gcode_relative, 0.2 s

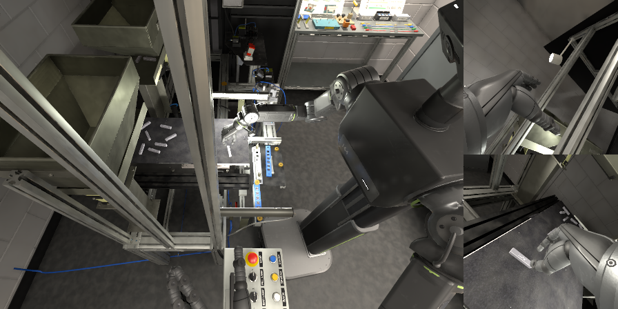R 422 -380 959, -1 1 -100, 100 4 0, 11, tips 13 23 105, 13 56 105, 6 36 62, -8 34 56, -18 33 50. L 548 193 1457, 15 -98 13, -88 -19 -43, 81, tips 13 10 103, 18 -89 104, 3 -89 105, -11 -90 102, -24 -88 86. Base. Camera 533 235 1793, -11 -55 -83, -99 17 2

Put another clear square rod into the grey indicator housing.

T1 G91 G1 X0.2 Y-6.2 Z-2.0 A7.5 B0.4 C0.1 S11.5
T2 G91 G1 X0.0 Y-0.3 Z0.1
